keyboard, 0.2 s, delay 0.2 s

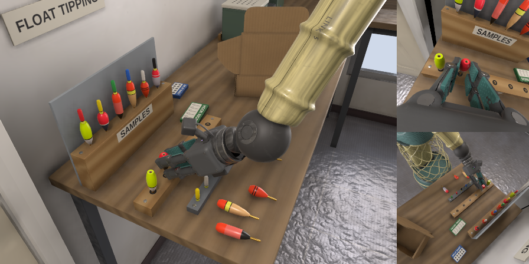R -69 460 481, -70 60 38, 47 0 88, 22. Camera 1333, -2 62 78, 100 3 0

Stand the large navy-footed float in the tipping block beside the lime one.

> f4 s1 x6
